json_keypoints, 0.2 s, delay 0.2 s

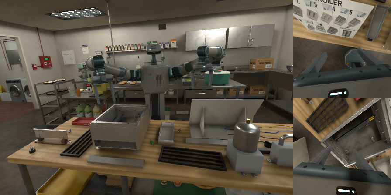R 713 -379 292, 21 14 -97, -54 84 0, 90. L 545 314 313, 0 1 -100, 10 -99 -1, 128. Base. Camera 1615 -136 553, -96 2 -27, 4 100 -6
{"right": {"points": [687.7, -396.1, 408.3, 742.6, -425.5, 292.0, 683.4, -333.4, 292.3]}, "left": {"points": [544.9, 313.3, 433.2, 552.2, 240.4, 312.7, 537.2, 387.6, 313.6]}, "base": [0.0, 0.0, 0.000]}

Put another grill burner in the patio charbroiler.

{"right": {"points": [690.7, -391.6, 407.9, 745.2, -421.7, 291.6, 685.9, -329.6, 291.6]}, "left": {"points": [547.1, 317.4, 430.3, 554.3, 244.2, 310.0, 539.2, 391.5, 310.7]}, "base": [48.7, 44.1, 0.167]}
